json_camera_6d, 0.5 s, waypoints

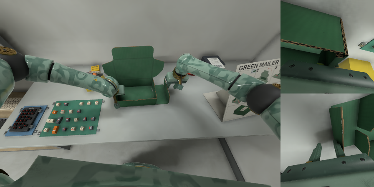R 193 -40 672, -7 47 88, -99 4 -10, 39. L -144 -3 670, -4 12 99, -100 7 -4, 9. Base. Head 6 54. Camera 561, 0 -59 -81
{"right": {"position": [0.193, -0.040, 0.672], "rotation": [0.085, 0.880, -0.468, -0.994, 0.042, -0.101], "gripper": 0.039}, "left": {"position": [-0.144, -0.003, 0.670], "rotation": [0.073, 0.990, -0.119, -0.997, 0.068, -0.044], "gripper": 0.009}, "base": [0.000, 0.000, 0.000], "head": [0.105, 0.944]}

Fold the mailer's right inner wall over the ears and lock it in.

{"right": {"position": [0.155, -0.062, 0.636], "rotation": [0.092, 0.934, -0.344, -0.996, 0.081, -0.047], "gripper": 0.040}, "left": {"position": [-0.144, 0.002, 0.677], "rotation": [0.066, 0.993, -0.099, -0.997, 0.063, -0.036], "gripper": 0.008}, "base": [0.000, 0.000, 0.000], "head": [0.105, 0.944]}
